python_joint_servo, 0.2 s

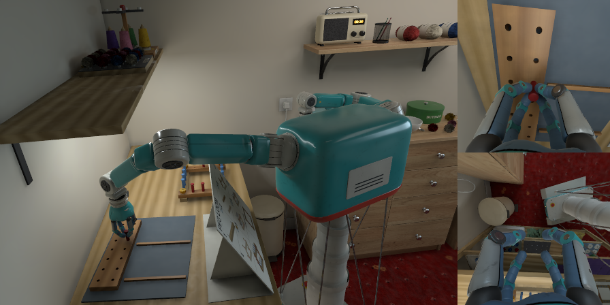R joints 73 45 -58 120 -92 100 147, 367 -136 147, -2 1 -100, -50 87 2, 40, tips 0 -27 123, 27 0 123, 0 26 123, -26 0 123. L joints 74 109 -117 77 -57 55 -99, 255 736 60, 0 0 -100, 41 -91 0, 10, tips 0 12 124, 13 0 124, 0 -12 124, -12 0 124. Torso joints 419. Base. Camera -718 775 792, 81 -38 -44, -45 -89 -5
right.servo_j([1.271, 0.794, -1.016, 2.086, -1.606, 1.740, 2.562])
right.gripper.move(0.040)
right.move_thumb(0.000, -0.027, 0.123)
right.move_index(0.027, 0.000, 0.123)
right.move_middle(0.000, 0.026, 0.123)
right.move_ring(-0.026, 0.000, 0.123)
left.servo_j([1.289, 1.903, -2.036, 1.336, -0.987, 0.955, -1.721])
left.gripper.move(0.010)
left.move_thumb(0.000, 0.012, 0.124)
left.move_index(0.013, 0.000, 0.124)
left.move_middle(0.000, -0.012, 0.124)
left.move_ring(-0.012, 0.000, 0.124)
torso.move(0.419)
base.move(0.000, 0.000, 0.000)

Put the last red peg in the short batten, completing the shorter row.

right.move_ring(-0.027, 0.000, 0.123)
left.servo_j([1.290, 1.903, -2.035, 1.332, -0.986, 0.958, -1.724])
left.gripper.move(0.000)
left.move_thumb(0.000, 0.006, 0.120)
left.move_index(0.003, 0.000, 0.118)
left.move_middle(0.000, -0.002, 0.118)
left.move_ring(-0.002, 0.000, 0.118)
base.move(0.000, 0.000, 0.001)
